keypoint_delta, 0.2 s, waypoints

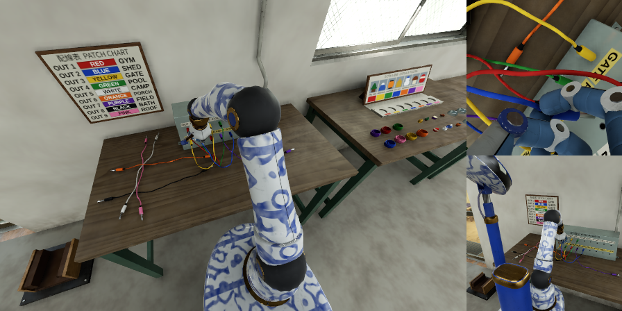R -153 570 597, -14 93 35, -33 -38 86, 14, tips 0 28 101, 8 0 130, -8 0 130. Base. Camera 705, 0 75 66, 100 0 0

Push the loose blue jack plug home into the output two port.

R499504507495493513504504489i487500491m514499490 B500500500
